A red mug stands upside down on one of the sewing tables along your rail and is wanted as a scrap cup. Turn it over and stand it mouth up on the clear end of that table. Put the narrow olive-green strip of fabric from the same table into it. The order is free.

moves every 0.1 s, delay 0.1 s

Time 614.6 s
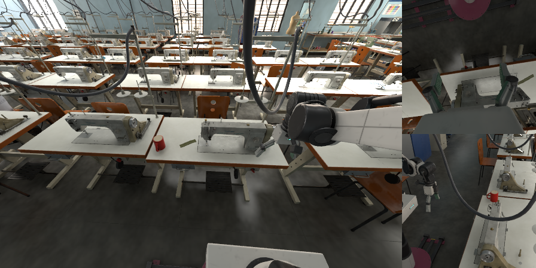C543 R579616339500600500400500507126e550491235

hold
R500501500
R500504500e500504500
R500508500e500508500
R500513500e500513500
R500517500e500518499
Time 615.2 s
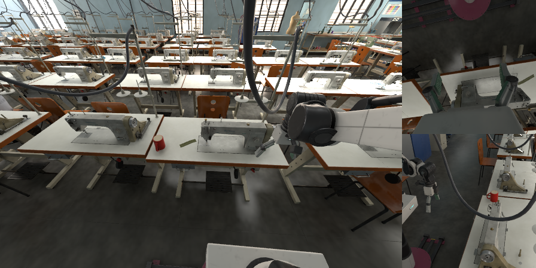C543 R579616339500600500400500507126e550491235

R500522500e500523500
R500527500e500527500
R500532500e501529502
R500535500e501530504
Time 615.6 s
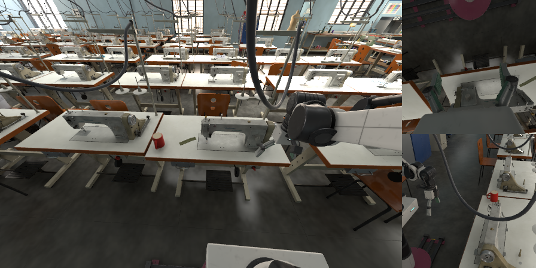C543 R579616339500600500400500507126e551491236

R500534500e501530503
R500533500e501530503
R500531500e500530501
R500530500e500530500
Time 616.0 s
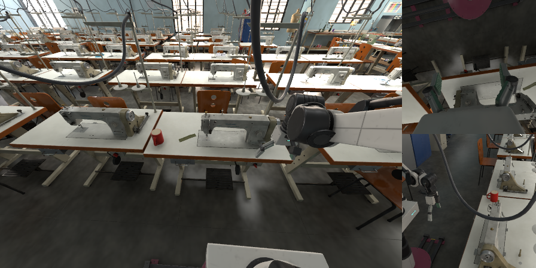C543 R579617339500600500400500507126e551491237

R500530500e500530500
R500530500e500530500
R500530500e500530500
R500530500e500530500
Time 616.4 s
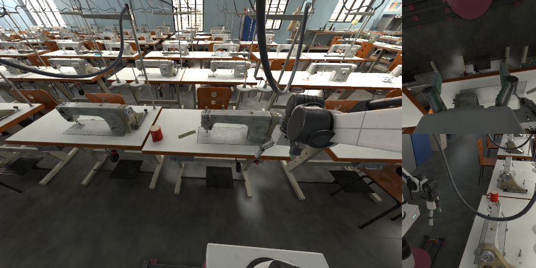C543 R579618339500600500400500507126e551491237

R500529500e500530499
R500530500e500530500
R500530500e500530500
R500529500e500530499
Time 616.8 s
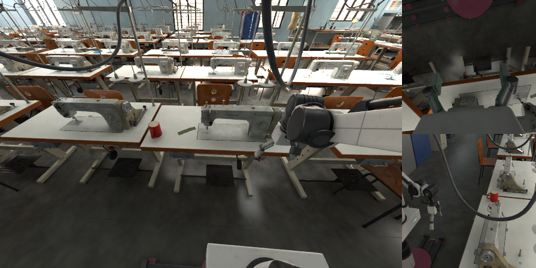C543 R579618339500600500400500507126e551491237

R500530500e500530500
R500529500e500530500
R500529500e500530499
R500530500e500530500
